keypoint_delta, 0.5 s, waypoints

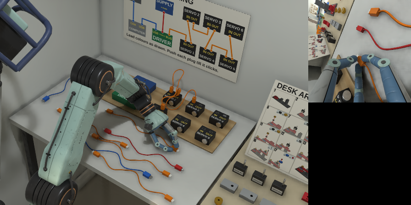R 131 1136 1119, 61 60 -52, -47 80 36, 14, tips 0 -15 147, 14 6 146, -14 5 146. Base. Camera 1152, 3 64 77, 100 -5 0

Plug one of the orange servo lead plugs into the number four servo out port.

R500509500496507503504493496t500510497i492498497m507499496
